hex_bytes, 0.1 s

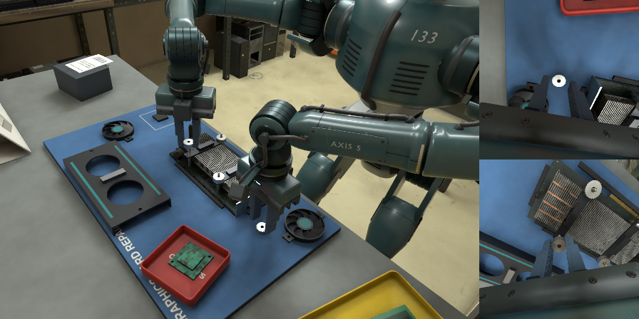R -86 453 621, 0 100 0, 100 0 -9, 21. L 68 500 447, 1 100 0, -64 1 77, 31. Base. Camera 544, 3 63 78, 100 -5 0

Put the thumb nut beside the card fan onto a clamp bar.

7F77F883C800800800FFF8007F4838800800800B8A800800800
